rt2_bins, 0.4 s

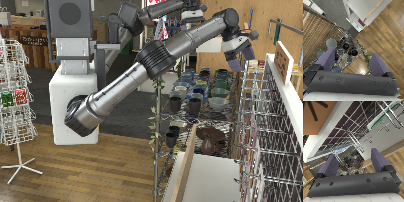R 642 -214 1698, 47 -13 -88, -73 -61 -30, 88. L 567 255 1734, 14 -30 -94, -97 -22 -8, 94. Base. Camera 161 -1319 1986, 12 92 -37, 99 -11 3

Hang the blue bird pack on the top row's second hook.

0 144 157 121 86 120 169 16 128 128 128 128 128 128 0 128 128 128
